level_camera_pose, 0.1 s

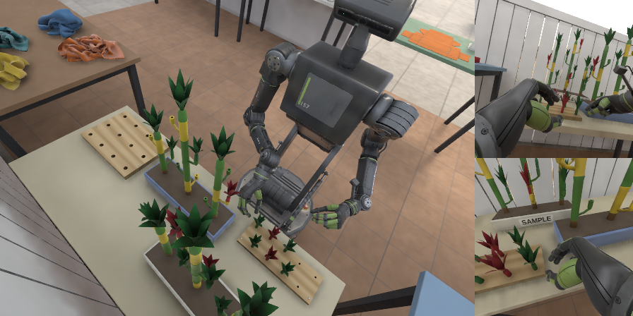R 169 844 387, 22 76 -60, -94 0 -35, 19, tips 16 31 123, 23 65 125, 6 66 124, -10 40 63, -21 39 57. L 406 798 370, -94 35 4, 24 56 79, 28, tips 14 -25 125, 24 -68 125, 6 -69 125, -10 -41 66, -21 -40 59. Base. Camera 872, 10 79 61, 99 -13 0
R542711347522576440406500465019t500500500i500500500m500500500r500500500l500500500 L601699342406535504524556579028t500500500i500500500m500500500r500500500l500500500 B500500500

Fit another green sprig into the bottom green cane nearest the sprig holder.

R543712346522576440406500465026t499494501i501504501m500502501r500500502l500500502 Lm500499500
